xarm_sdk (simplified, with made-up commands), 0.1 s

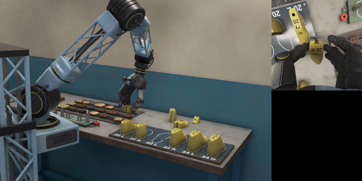R 572 22 123, -24 10 -97, 1 100 10, 40, tips 0 -34 177, 30 39 178, 0 29 178, -30 39 178. Base. Camera -521 -1236 594, 65 72 -23, 75 -66 3
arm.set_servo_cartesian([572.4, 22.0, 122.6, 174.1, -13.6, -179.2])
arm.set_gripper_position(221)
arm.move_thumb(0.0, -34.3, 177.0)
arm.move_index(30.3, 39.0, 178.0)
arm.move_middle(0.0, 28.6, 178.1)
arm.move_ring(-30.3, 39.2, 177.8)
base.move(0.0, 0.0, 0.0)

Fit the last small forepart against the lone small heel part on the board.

arm.set_servo_cartesian([565.8, -46.8, 122.4, 174.4, -14.1, -170.8])
arm.set_gripper_position(138)
arm.move_thumb(0.0, -27.0, 175.5)
arm.move_index(30.3, 39.1, 178.0)
arm.move_middle(0.0, 14.4, 173.9)
arm.move_ring(-30.3, 39.4, 177.8)
